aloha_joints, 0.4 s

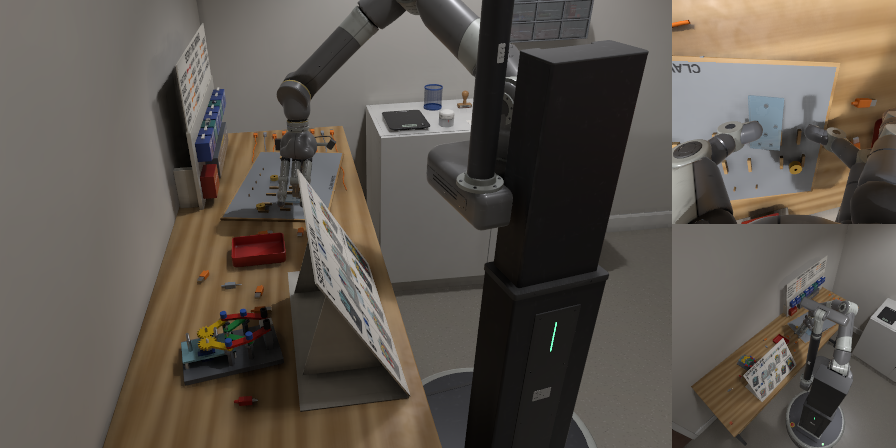R joints -15 54 37 94 -46 54 -107, 465 404 911, -12 5 -99, -91 40 13, 53, tips 0 -39 162, 30 124 157, 0 37 164, -30 122 159. Torso joints 850. Base. Camera -927 690 1611, 84 -23 -50, -29 -96 -4
[-0.265, 0.948, 0.644, 1.644, -0.807, 0.944, -1.863, 0.35, 0.000, -0.039, 0.162, 0.030, 0.124, 0.157, 0.000, 0.037, 0.164, -0.030, 0.122, 0.159, 0.850, 0.000, 0.000, 0.000]

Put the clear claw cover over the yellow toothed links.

[-0.191, 0.935, 0.633, 1.661, -0.788, 0.929, -1.869, 0.35, 0.000, -0.039, 0.162, 0.030, 0.125, 0.157, 0.000, 0.037, 0.164, -0.030, 0.125, 0.157, 0.850, 0.002, 0.000, 0.071]
